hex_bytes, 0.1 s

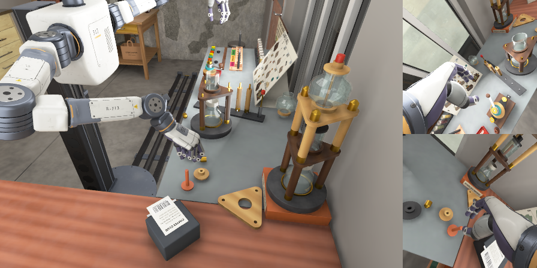R -44 567 613, 0 100 0, 99 0 -14, 27, tips 15 26 125, 24 68 126, 7 68 125, -10 40 66, -22 39 60. L 74 288 1278, -3 100 0, -81 -2 59, 45, tips 15 -17 125, 24 -77 126, 6 -77 125, -10 -40 66, -21 -39 60. Base. Camera 710, 0 61 79, 100 0 0

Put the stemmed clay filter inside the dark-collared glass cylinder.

7F27F8858800800800B7F8008008008008008008008008008008008008008008007F280980080080080086D800800800800800800800800800800800800800800800800800800
